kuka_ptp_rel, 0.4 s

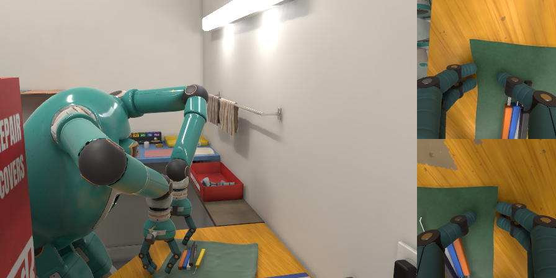R joints 72 84 -83 140 -120 66 88, 294 -265 720, -1 1 -100, -99 15 1, 26, tips 0 -22 145, 12 21 147, -12 21 146. L joints 128 11 -117 101 -84 45 102, 327 -85 719, -1 1 -100, 99 -14 -1, 26, tips 0 22 146, 12 -21 146, -12 -21 147. Torso joints 411. Base. Camera 450 -1302 1276, -2 98 -18, 100 2 0

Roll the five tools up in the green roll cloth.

R: PTP_REL {A1 -0.53, A2 -0.51, A3 -0.18, A4 -0.63, A5 -0.67, A6 -0.29, A7 -0.02}
R: GRIP(25.2)
L: PTP_REL {A1 -0.54, A2 -0.38, A3 -0.32, A4 -0.54, A5 -0.35, A6 -0.20, A7 0.02}
L: GRIP(25.5)
